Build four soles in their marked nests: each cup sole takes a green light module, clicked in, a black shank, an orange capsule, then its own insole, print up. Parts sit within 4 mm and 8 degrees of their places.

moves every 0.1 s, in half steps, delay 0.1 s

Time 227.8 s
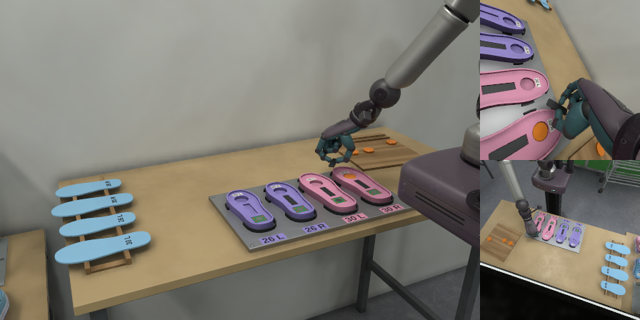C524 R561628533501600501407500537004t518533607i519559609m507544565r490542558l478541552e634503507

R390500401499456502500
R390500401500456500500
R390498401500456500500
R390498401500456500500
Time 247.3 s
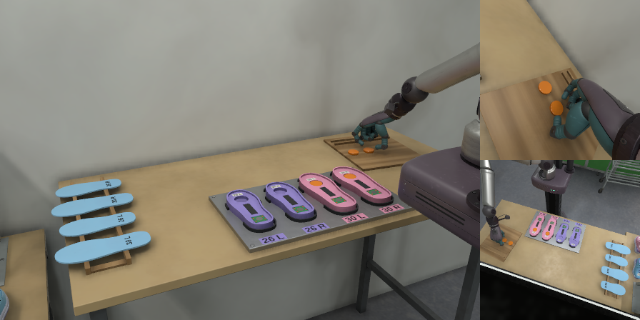C524 R601636584500600500425500566024t516520607i516574608m507544574r490540566l478540559e669534510

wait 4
R499498497
R497498496
hold
hold
hold
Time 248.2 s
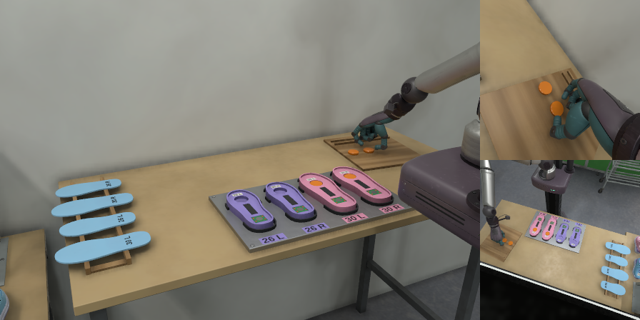C524 R601636584500600500425500566024t516520607i516574608m507544574r490540566l478540559e668534510

hold
R499502497
R499506497
R499510497
R501512498
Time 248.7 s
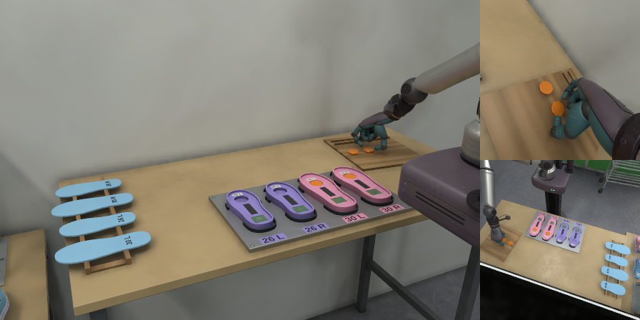C524 R601637583500600500425500566024t516520607i516574608m507544574r490540566l478540559e668535510

R501510498
hold
R499504497
hold
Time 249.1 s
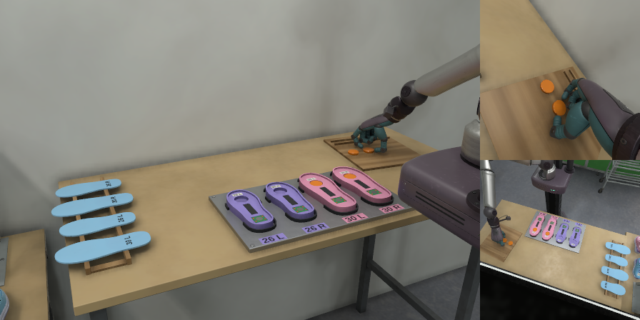C524 R601639583500600500425500566024t516520607i516574608m507544574r490540566l478540559e668536511

R499500497t501506500i500495500
hold
Ri501495500
Ri501495500
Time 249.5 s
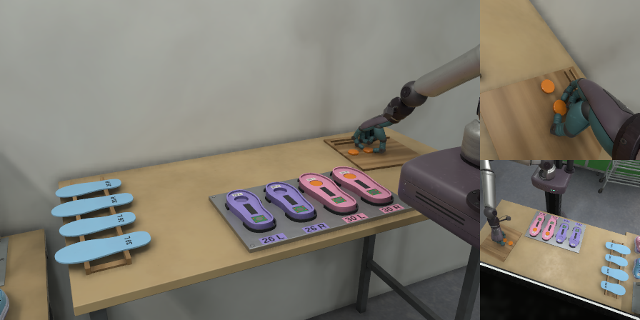C524 R601639583500600500425500566017t517525607i517570608m507544574r490540566l478540559e668536511

Rt500498499i500498499
Rt500501498i500497498m500500498r500501498l501500498
R499486497m500500497r500500497
R499462497t501504499i501497499m500500497r500500497l501500497
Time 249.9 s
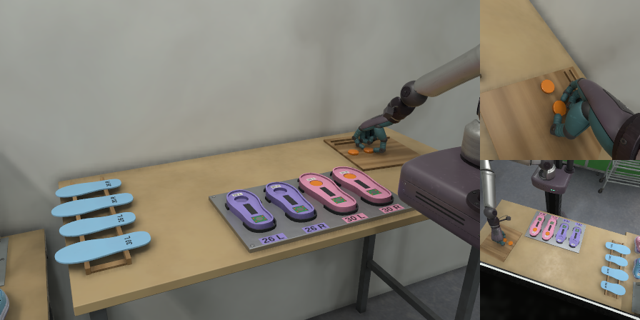C524 R601639583500600500425500566017t517524606i517568607m507544573r490540565l479540558e668536511

R485440482i500496499m500500497r500500497
R458432456t500503499m500500497r500500497l500500498
R428446427500498500500i501495499m500500497r500500497l500500498
R408466406
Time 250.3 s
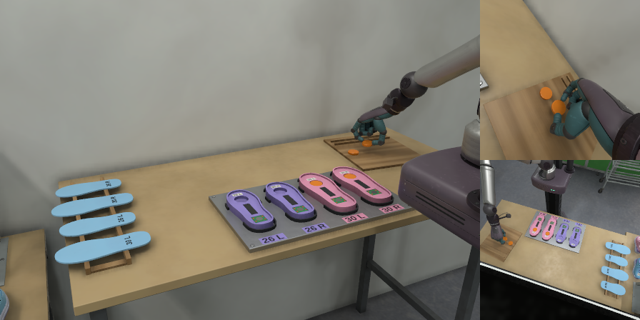C524 R598631580500600500425500566017t517525606i517568608m507544569r490540561l479540555e667529509

R399484397500496500500m500500497r500501498l500501498
R396494393
R397498392
R397498392500498500500m500501499r499501499l500501499
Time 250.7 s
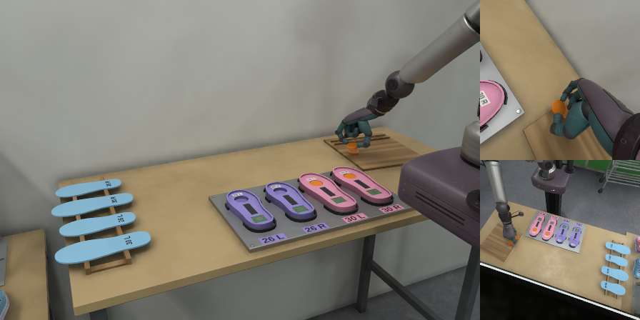C524 R581628564500600500424500565017t517524607i517568608m507544566r491541559l479541553e652513509

R399498393500498500500
R398496394500496500500
R398496394
R398496394500496500500
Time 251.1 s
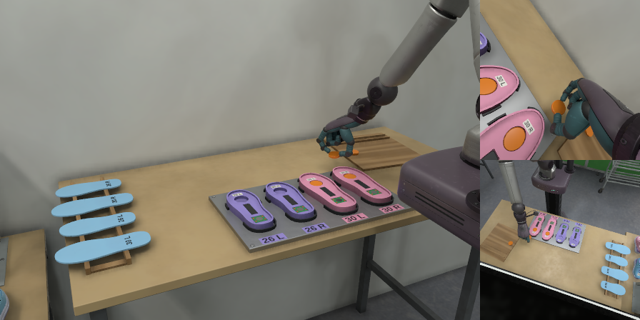C524 R564628547500600500423500564017t517525607i517568608m507545565r490542558l478541552e625501506

R398498394
R398498394500496500500
R397500392
R397498392500496500500
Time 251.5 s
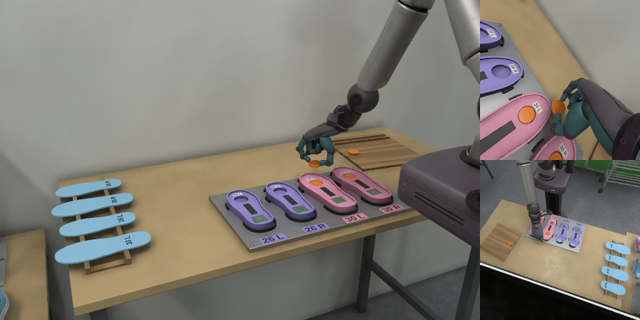C524 R548628531500600500422500562017t517525607i517568608m507545565r490542558l478542552e601495497

R399500393
R400502395500496500500
R414510407
R437522432
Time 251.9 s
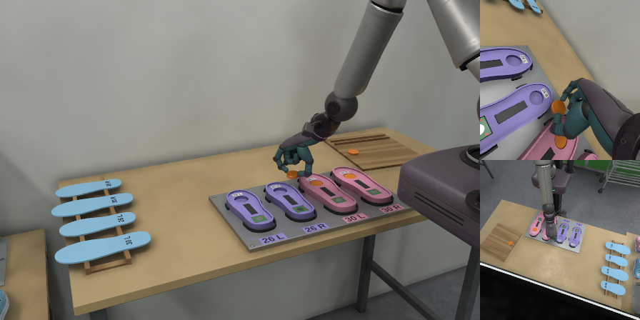C524 R531628514500600500421500561017t517525607i517568608m507545565r490542558l478542552e582494484

R463528459
R484526480
R495518493
hold
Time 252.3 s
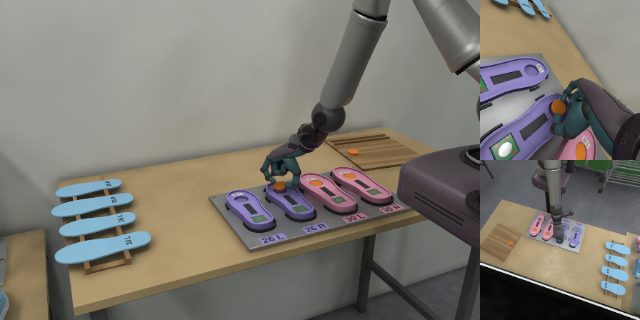C524 R524632507500600500421500561017t517525607i517568608m507545565r490542558l478542552e572497478

hold
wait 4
R504498500
hold
hold
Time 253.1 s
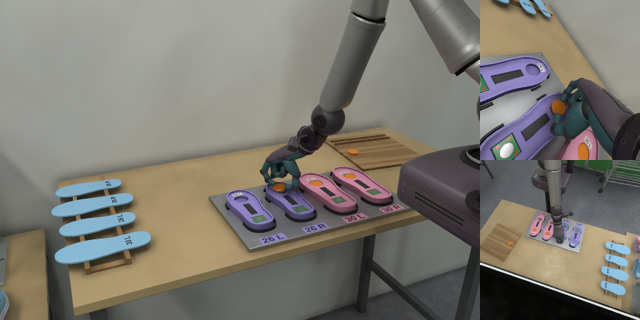C524 R524633507500600500420500561017t517525607i517568608m507545565r490542558l478542552e571498478

hold
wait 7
R503502499
R503504499
R503508499
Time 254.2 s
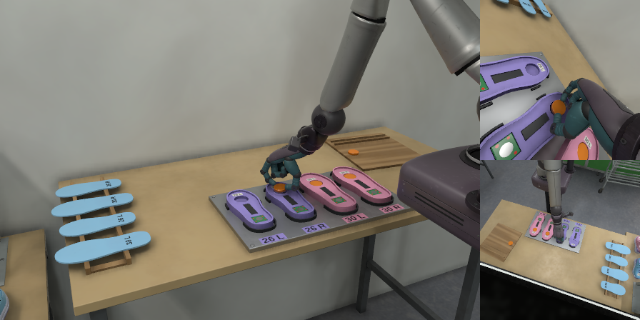C524 R524633507500600500420500561017t517525607i517568608m507545565r490542558l478542552e571498478

R503510499
hold
hold
hold
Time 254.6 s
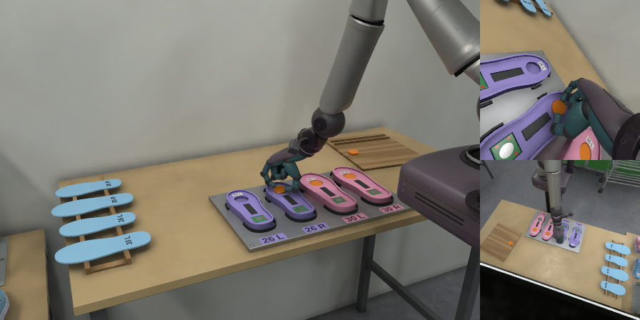C524 R524635507500600500420500561017t517525607i517568608m507545565r490542558l478542552e571499479

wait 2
Rt500501500i500497499
Rt499500500i500499500
Rt500498500i500502500
Rt500496500i500504500
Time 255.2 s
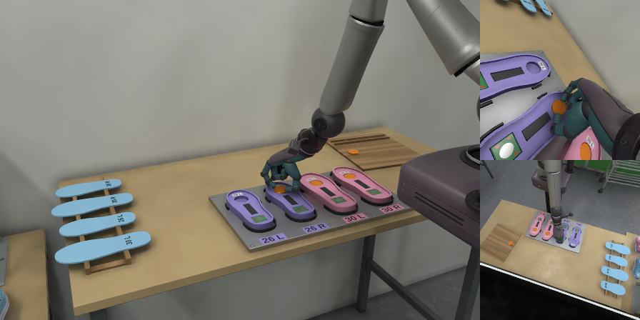C524 R524635507500600500420500561017t517524607i517568608m507545565r490542558l478541552e570499479

Rt500498500m500500501r500500501l500499501
Rm500499505r500499504l500498504
R506488501t499498500i499503500m500500506r500499504l500499503
R510466507m500500506r500500504l500500503
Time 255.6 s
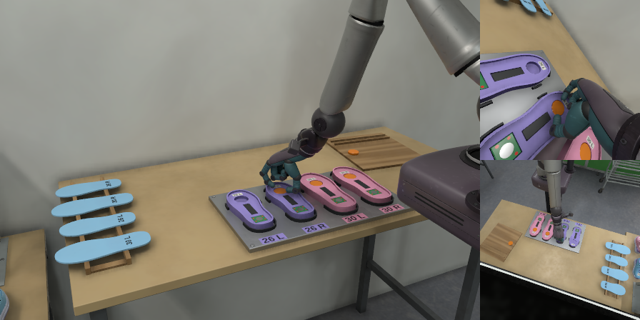C524 R524635507500600500420500561021t517522607i517572608m507544568r490541561l478540555e570499479

R529454527m500499504r500501503l500500503
R553456558m500499503r500500502l501500502
R578470586500502500500r500500502
R592484603500504500500l501500501
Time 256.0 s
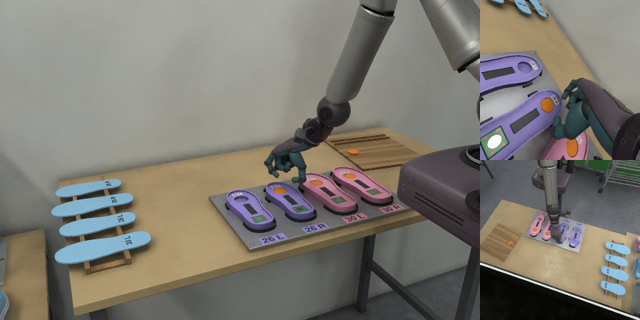C524 R529629512500600500420500561024t516519607i516574608m507543573r490541564l478540558e577495480

R598492608
R597496610500504500500r500499501
R597498610l500499501
R597498610500504500500
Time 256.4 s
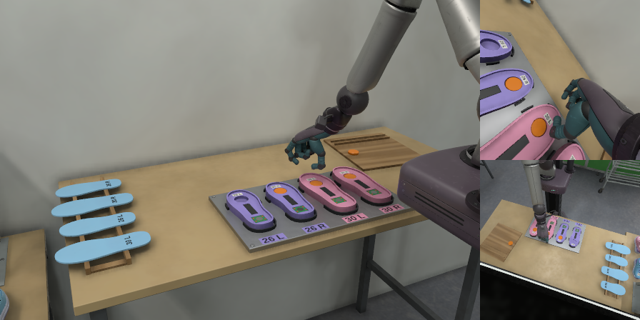C524 R544628530501600500422500562024t516519607i516574608m507543574r490540566l479540559e593495493

R599498611
R599498611502504501500
R599500611
R599500611502504501500
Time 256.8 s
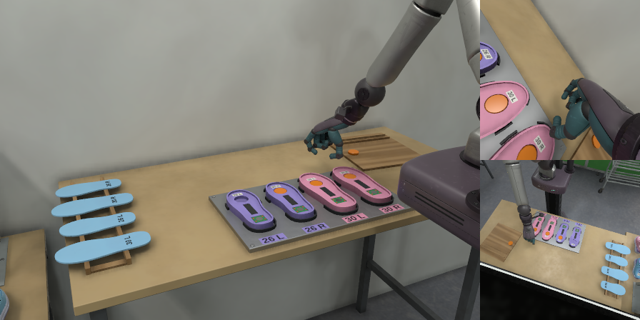C524 R560628547501600500423501563024t516519607i516574608m507543574r490540566l478539560e615499504

R599498611
R600498609500504500500
R598502608499504502500
R596514605499504502500
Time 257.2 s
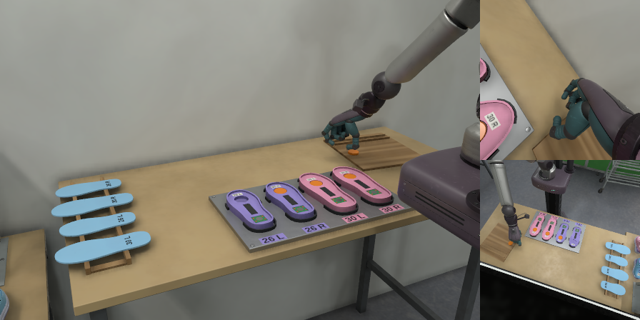C524 R575628565501600500424501565024t516519607i516574608m507543574r490540566l478539560e639509510

R579528589502504501500e593596517
R554542559502504501500
R528542529
R510534510
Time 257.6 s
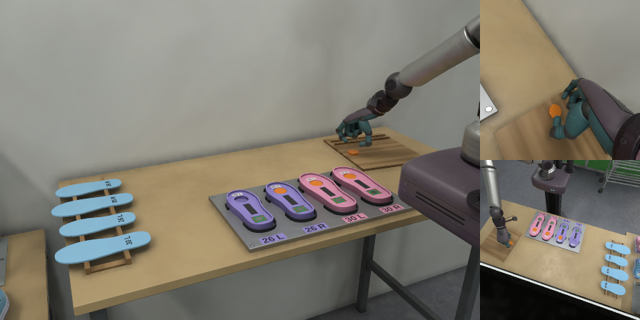C524 R587632579500600500425500566024t516519607i516574608m507543574r490540566l478539560e657524512

R504522502
hold
hold
hold
